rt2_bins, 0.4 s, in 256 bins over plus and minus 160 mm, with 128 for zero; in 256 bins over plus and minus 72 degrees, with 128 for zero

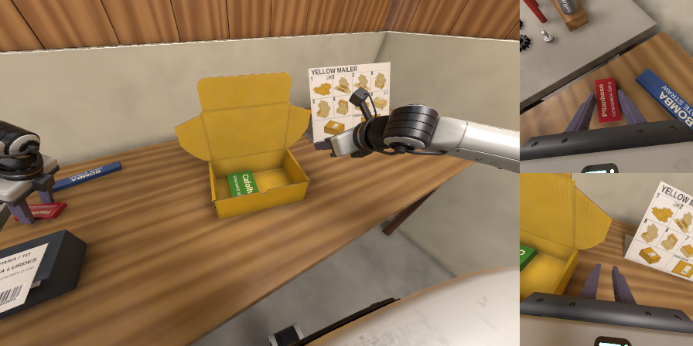R 519 -368 128, 78 -7 -62, 6 -98 18, 28. L 630 473 18, 13 48 -87, 96 -27 0, 55. Base. Head -19 43. Camera 148 -27 430, 69 -24 -68, -33 -94 0

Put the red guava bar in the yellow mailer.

0 128 128 128 128 128 128 200 128 128 128 128 128 128 154 128 128 128 128 128
